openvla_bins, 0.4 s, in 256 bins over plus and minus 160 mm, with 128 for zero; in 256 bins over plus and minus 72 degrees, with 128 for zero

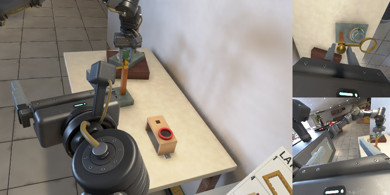R -149 -25 417, -54 -52 67, 83 -20 52, 110. L -90 -163 1100, -13 79 60, -95 6 -29, 36. Base. Camera 1567, 13 -78 -61

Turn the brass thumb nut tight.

128 128 128 128 128 128 255 128 129 128 139 62 77 83 128 128 128
